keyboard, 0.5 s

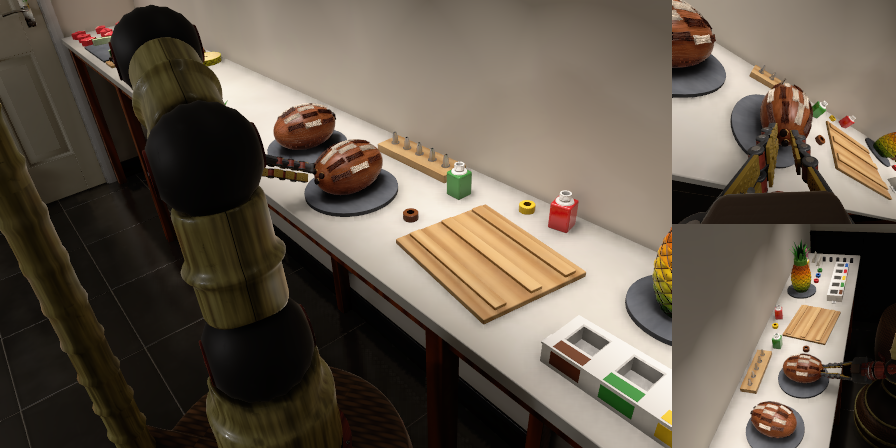R -134 567 1072, 86 43 29, 51 -58 -63, 20. Base. Camera 1510, -6 55 83, 99 11 0

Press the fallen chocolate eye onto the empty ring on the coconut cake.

> d2 r36 w5 k3 e4 j11 x2
